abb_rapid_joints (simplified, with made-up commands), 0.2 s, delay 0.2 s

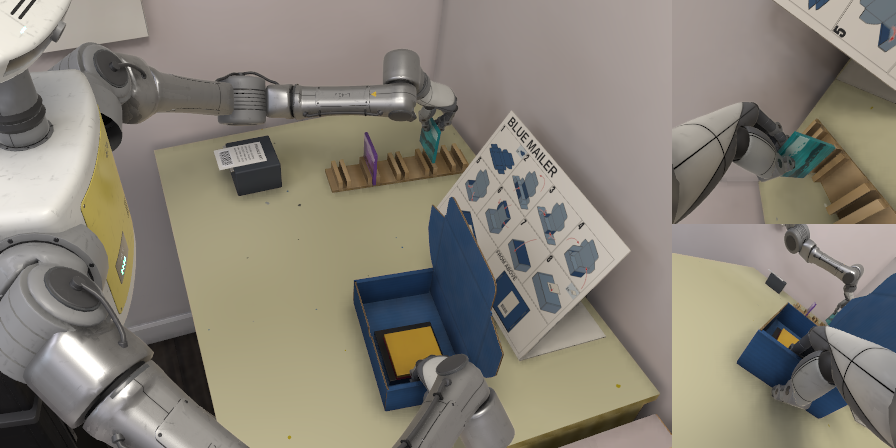R joints 48 47 -63 87 114 -50 -71, 590 -128 22, -2 24 -97, -8 97 24, 16, tips 16 34 135, 25 67 136, 6 67 135, -11 67 131. L joints 38 42 -24 72 22 -66 17, 767 510 130, -2 34 -94, -100 -5 0, 3, tips 17 -40 134, 26 -59 136, 7 -59 135, -11 -44 65. Torso joints 796. Base. Camera 328 -710 1074, 12 70 -71, 99 -16 1
T_ROB_R: MoveAbsJ [47.7,46.8,-63.0,87.3,114.1,-49.5,-70.6], v10, fine, tool0;
T_ROB_R: g_MoveTo 16.4;
T_ROB_R: Set_thumb [15.8,34.1,134.6];
T_ROB_R: Set_index [24.6,66.6,135.7];
T_ROB_R: Set_middle [6.2,66.8,135.0];
T_ROB_R: Set_ring [-10.9,67.0,131.3];
T_ROB_L: MoveAbsJ [37.5,42.3,-24.2,72.4,21.6,-66.3,16.8], v10, fine, tool0;
T_ROB_L: g_MoveTo 2.9;
T_ROB_L: Set_thumb [16.8,-40.1,134.1];
T_ROB_L: Set_index [26.1,-59.3,135.5];
T_ROB_L: Set_middle [6.7,-59.2,135.1];
T_ROB_L: Set_ring [-10.8,-43.7,65.4];
Set_torso [795.9];
Set_base [0.0,0.0,0.0];

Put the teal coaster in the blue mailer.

T_ROB_R: g_MoveTo 16.2;
T_ROB_R: Set_thumb [15.9,34.2,134.6];
T_ROB_R: Set_index [24.6,66.5,135.7];
T_ROB_R: Set_middle [6.2,67.0,135.1];
T_ROB_R: Set_ring [-10.9,66.9,131.3];
T_ROB_L: MoveAbsJ [37.7,42.4,-24.1,72.5,21.7,-66.5,16.7], v10, fine, tool0;
T_ROB_L: g_MoveTo 0.0;
T_ROB_L: Set_thumb [18.8,-60.1,127.1];
T_ROB_L: Set_index [23.7,-49.4,131.6];
T_ROB_L: Set_middle [5.7,-48.5,129.9];
T_ROB_L: Set_ring [-10.8,-45.2,61.4];
Set_base [-0.1,0.0,0.0];
